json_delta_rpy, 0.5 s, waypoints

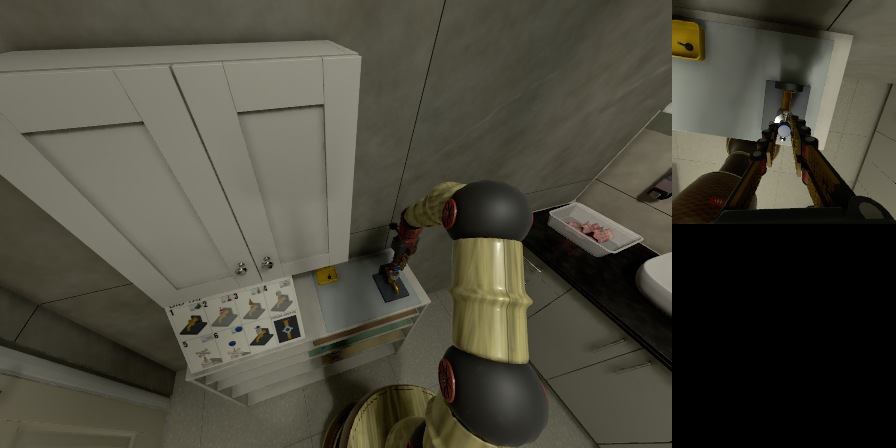R 603 -76 175, 0 1 -100, 45 -89 -1, 21. Camera 61 190 965, 71 -1 -70, -2 -100 0

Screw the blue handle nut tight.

{"arm": {"position": {"x": -0.7, "y": -0.7, "z": -0.7}, "rotation": {"roll": -0.3, "pitch": 0.7, "yaw": -21.7}, "grip": 0.27}}
